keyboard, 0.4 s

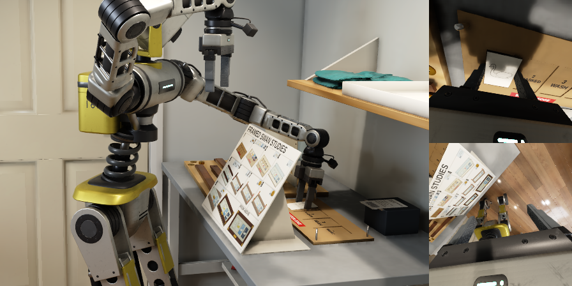R 12 166 1514, 0 100 0, -30 0 -95, 110. L 298 578 1922, -15 99 -4, 24 0 -97, 63. Base. Camera 600, 1 20 98, 100 -3 0

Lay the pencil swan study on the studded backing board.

L> r1 z15
